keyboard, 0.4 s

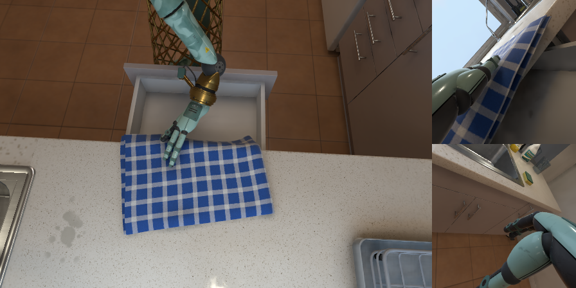R -458 415 561, 0 100 0, -74 0 -67, 81, tips 13 -10 103, 18 89 104, 3 90 105. L -74 595 219, -17 93 -34, 36 38 86, 24, tips 47 -87 63, 23 -120 82, 4 -128 86. Camera 1457, 1 94 34, 100 -1 0

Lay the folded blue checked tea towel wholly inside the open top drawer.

R> s1 L> d21 r15 s11 q5 x2 index 0 -2 1 middle 0 -1 -1
